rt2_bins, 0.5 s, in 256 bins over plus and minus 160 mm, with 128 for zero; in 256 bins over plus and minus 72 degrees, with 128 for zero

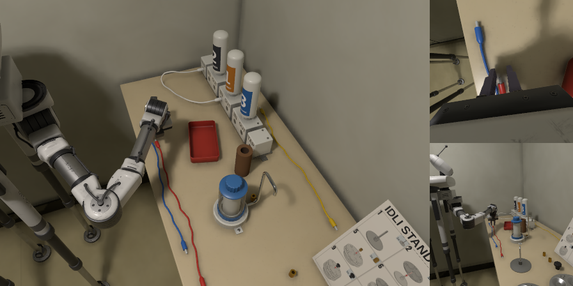R 589 30 24, -3 36 -93, 100 6 -1, 23. Base. Camera 487 -820 968, 25 59 -77, 93 -37 2

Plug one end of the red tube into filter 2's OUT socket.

0 124 117 123 128 127 128 201 128 128 128
